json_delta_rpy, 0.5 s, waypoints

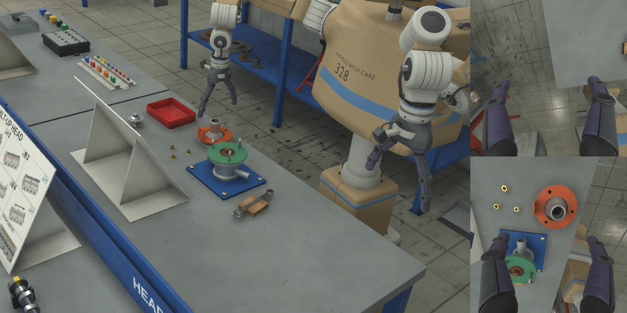R 316 -382 152, 0 0 -100, -97 -23 0, 126, tips 0 -74 146, 0 74 147. L 372 427 382, 0 0 -100, 0 -100 0, 126, tips 0 75 146, 0 -74 147. Base. Camera 1099 991 961, -45 -72 -53, -86 50 6

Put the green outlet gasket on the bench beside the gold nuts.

{"right": {"position": {"x": 54.9, "y": 166.2, "z": -10.7}, "rotation": {"roll": 0.2, "pitch": 0.2, "yaw": 24.0}, "thumb": {"thumb_x": 0.0, "thumb_y": 0.0, "thumb_z": -0.5}, "index": {"index_x": 0.0, "index_y": -0.8, "index_z": 0.1}}, "left": {"position": {"x": -0.3, "y": 1.5, "z": -0.3}}, "base": {"forward": -0.1, "left": 0.1, "turn_left": 0.0}}
